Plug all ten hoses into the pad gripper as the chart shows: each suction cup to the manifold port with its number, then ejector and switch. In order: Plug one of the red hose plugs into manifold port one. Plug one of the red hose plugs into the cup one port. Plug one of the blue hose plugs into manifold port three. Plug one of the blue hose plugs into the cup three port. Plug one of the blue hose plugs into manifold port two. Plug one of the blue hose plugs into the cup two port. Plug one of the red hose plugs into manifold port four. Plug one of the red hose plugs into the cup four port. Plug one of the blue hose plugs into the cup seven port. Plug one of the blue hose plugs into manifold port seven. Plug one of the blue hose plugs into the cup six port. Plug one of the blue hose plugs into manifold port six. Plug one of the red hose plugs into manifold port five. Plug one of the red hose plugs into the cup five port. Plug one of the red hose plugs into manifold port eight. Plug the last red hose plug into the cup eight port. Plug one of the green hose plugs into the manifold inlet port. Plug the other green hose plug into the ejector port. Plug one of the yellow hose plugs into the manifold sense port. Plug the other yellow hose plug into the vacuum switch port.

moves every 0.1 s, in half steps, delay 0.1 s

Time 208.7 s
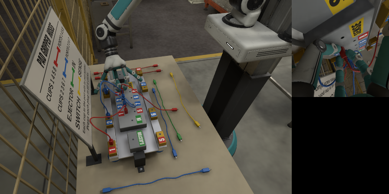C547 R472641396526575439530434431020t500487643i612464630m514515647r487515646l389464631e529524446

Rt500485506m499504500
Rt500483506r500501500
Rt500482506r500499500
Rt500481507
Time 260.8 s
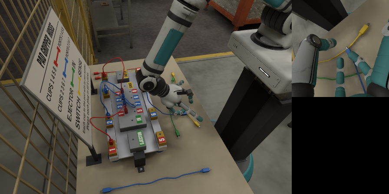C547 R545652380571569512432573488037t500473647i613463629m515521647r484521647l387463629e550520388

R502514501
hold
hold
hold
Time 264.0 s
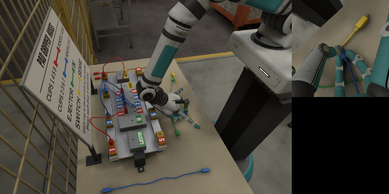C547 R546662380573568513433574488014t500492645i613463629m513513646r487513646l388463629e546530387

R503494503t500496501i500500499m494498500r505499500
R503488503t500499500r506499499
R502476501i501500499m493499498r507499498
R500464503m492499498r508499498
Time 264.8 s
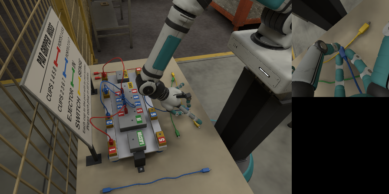C547 R546653380573568513434574488017t500486647i613463629m512513648r488512648l388463630e549522388

Rr511498496
Rm488498495r512498495
hold
R500496503500500503500m487498495r513498495
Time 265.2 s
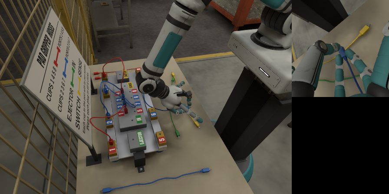C547 R546651379573567513434574488016t500486647i613463629m512512648r488512648l388463630e549521388

R497490503501502506500m486498495r513498495
R492478501500504513500r514498495
R484464500500506523500m485498494r514498494
R479454501502508530500r515498494
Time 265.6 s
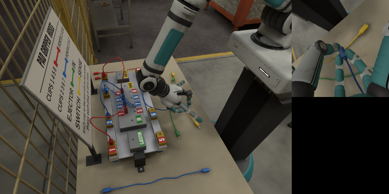C547 R545650379570571512430571489016t500486647i613463629m512512648r488512648l388463630e551518389

R477448500501508534500m484498494
R476446498501508537500m484498493r516498494
R473444499501508537500m483498493r517498494
R473446499501510537500
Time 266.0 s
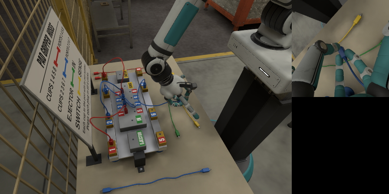C547 R539640379551585509415552495016t500486647i613463629m512512647r488512647l388463630e562503392

R473446499501510537500m482498493r518498493
R473446499501510537500
R472448500501508537500m481498493r519498493
R468456498501508537500
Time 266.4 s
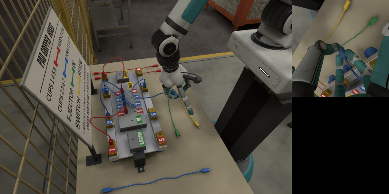C547 R532629378527596508404527502016t500486647i613463629m512512647r488512647l388463630e576490396

R463462495501510537500m480498492r520497492
R457472496501510537500m479498492
R453482498502508535500r521497492
R450490498502508535500m478497491r522497491
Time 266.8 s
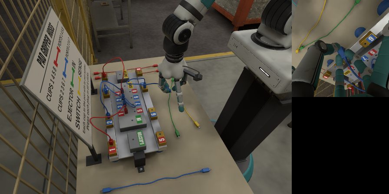C547 R523621377501600508400500509016t500486647i613463629m511512647r488512647l388463630e586483398

R450496495502510535500
R454498496501508534500r523496490
R457498496500506531500m477496490
R461498497500506528500l499500499
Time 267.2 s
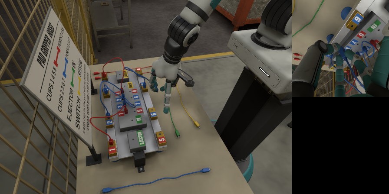C547 R511620376477597511404475515016t500486647i613463629m511512647r488513648l388463630e588483397

R466500498500506526500m476496490r524496489
R469500500501506524500
R472498500501506521500m475496489r525496488
R473500499501504521500
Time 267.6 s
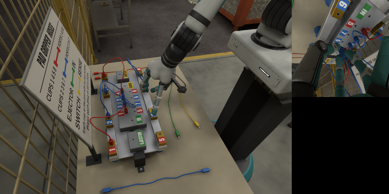C547 R503620375459590513411458518016t500486647i613463629m511512648r489512648l388463630e586484395

R473502499501504521500m474496488r526496488
R477506500499506520500
R479510501499506520500r527495488
R482520500500504518500m473496487r527495487
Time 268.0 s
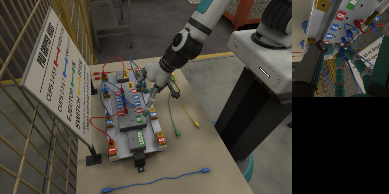C547 R497621375447584515419445521016t500486647i613463629m511512648r489512647l388464630e583486393

R480532499502504517500
R483542499500502513500m472495487r528495487
R486550499498502509500m472495486r528495486
R492544501r529495486
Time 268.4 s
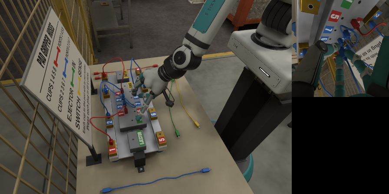C547 R492628374439577517426436523016t500486647i613463629m511512647r489512648l388464630e577492388

R497532500500500503500m471495486r529495485
R502516504m471495485
R502506504r530495485
Rm470495485r530495485
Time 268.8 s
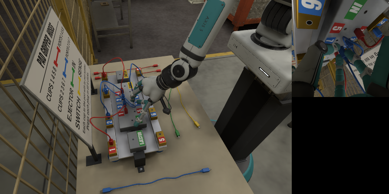C547 R491635374437576517428435523015t500486647i613463629m511512647r489512647l388464630e571497385

Rm470495485r530495484
Rm469495484r531495484
R502502501
R499508502500500503500r532495483
R499512502502500504500m468495483
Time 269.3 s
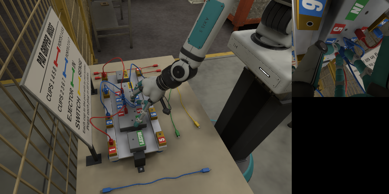C547 R491636374437575517428434523015t500486647i613463629m511512647r489512647l388464630e571497385

R500510503
R502508501
R503508503m467495482r533494482
R503510503
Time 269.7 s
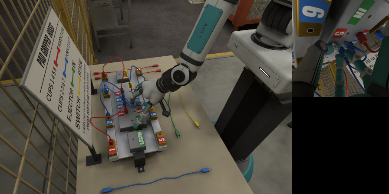C547 R490639374436574518429433523015t500486647i613463629m511512647r489512647l388464630e569499383

R503510503r534494481
R503510503m466494482
hold
R500506503m465494481r535494480
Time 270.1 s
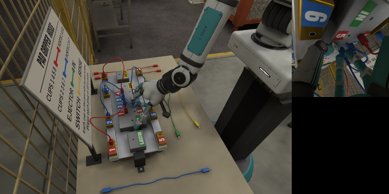C547 R490640374435574518430433523015t500486647i613463629m511512647r489512647l388464630e568501383

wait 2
Rm464494480r536494480
Rr536494479
R502508504
R502512504r537493479
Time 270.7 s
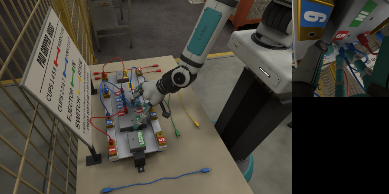C547 R490640374435574518430433523015t500486647i613463629m511512647r489512647l388464630e568501383

R502516504m463494479
R502520504r537493478
R502522504
R503522505t500497501m463493479r538492478
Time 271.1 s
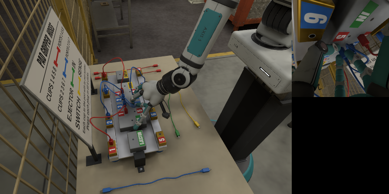C547 R490640374434573518430432523014t500487646i613463629m511512647r489512647l388464630e567501382

R502518504
R505516504t500492503m462493478
R505510504t500491504m462492478
R502502504t500490505r538491477
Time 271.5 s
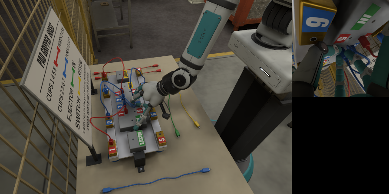C547 R490641374434573518430432523012t500491644i613463629m511512647r489512647l388464630e567502382

R502500504t500490505
Rt500490505
Rt500490505
Rt500489506r539492477
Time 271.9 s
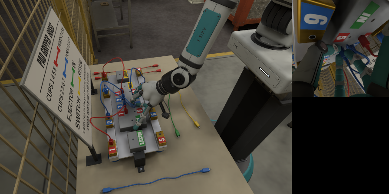C547 R490641374435574518429433523012t500489645i613463629m511511647r489511647l388464630e567501383

Rt500492505m471495486r529495486l499500499
R503502503t500496502i499500501m489498496r511498496
R503502503t500497501i498501502m495499498r506499498l500500499
Ri497501502m496499499r504499499l500500499
Ri498501502l498499498
Rt500496502m496501499r504501499
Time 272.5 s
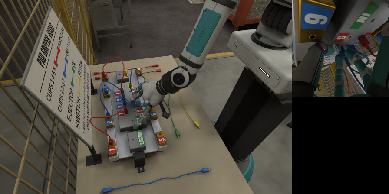C547 R490641374435574518429433523014t500489645i611464631m512511648r488511648l391465633e567501383

Rt500492502i501499499m499504499r501504499
Rt500489502i502499498m501506499r500506499l496499496
Rt500488502m501507499r500507499
R503500503t500486503m500506499r500506499
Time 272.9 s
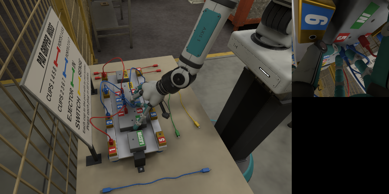C547 R490641374435574518429433523018t500488644i611464631m513514647r487514647l389464631e567501383

Rt500486504m500505499r500505499l497499497
Rt500485505l497499498
Rt500485506m500501500l496499496
Rt500484507m500499501r500499501l498499498
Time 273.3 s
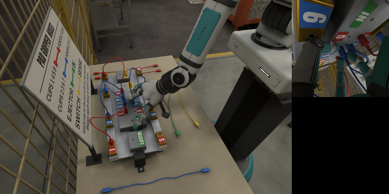C547 R490640374435574518429433523027t500483643i612463629m513520646r486520646l389464631e568501383

Rt500480507m502501501r498501501l499500499
R506504502t500478507
R506502502t500477507r499501500
R506494502t500477507
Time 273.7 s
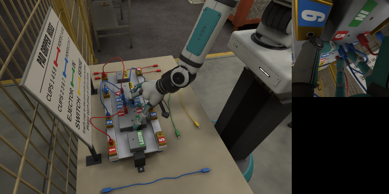C547 R490640374435574518430433523031t500481644i612463629m515521647r485521647l387463629e568501383

R506486502t500477507
R509470502t500479506
R516454500
R520440498t500491502
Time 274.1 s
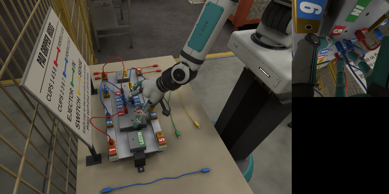C547 R490636374436574518429433523042t500465649i612463629m515521647r485521647l387464629e571498384

R524434496t500510498
R527432496t500516496
R527436496t500515496
R518456497
